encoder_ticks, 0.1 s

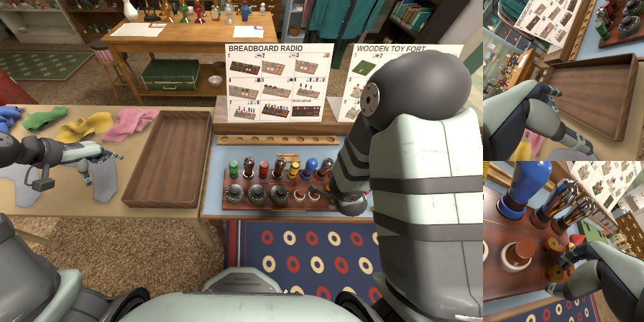R joints 130 -5 -6 137 21 32 53, 391 -308 812, 0 0 -100, 72 -69 0, 33, tips 13 17 105, 19 62 105, 5 62 105, -8 34 55. L joints 150 10 -58 117 -62 -18 -54, 402 387 975, 0 0 -100, -86 50 0, 61, tips 12 11 103, 13 -89 104, 5 -36 62, -9 -34 55. Torso joints 671. Base. Camera 126 9 1397, 59 1 -80, 2 -100 1
3527,1988,1978,3602,2281,2409,2651,33,13,17,105,19,62,105,5,62,105,-8,34,55,3759,2162,1384,3381,1344,1842,1430,61,12,11,103,13,-89,104,5,-36,62,-9,-34,55,671,0,0,2048

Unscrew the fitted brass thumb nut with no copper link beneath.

3521,1950,2049,3541,2395,2184,2931,33,13,17,105,19,62,105,5,61,105,-9,34,54,3760,2160,1384,3382,1344,1842,1431,61,12,11,103,13,-90,104,5,-36,62,-9,-34,55,671,0,0,2048
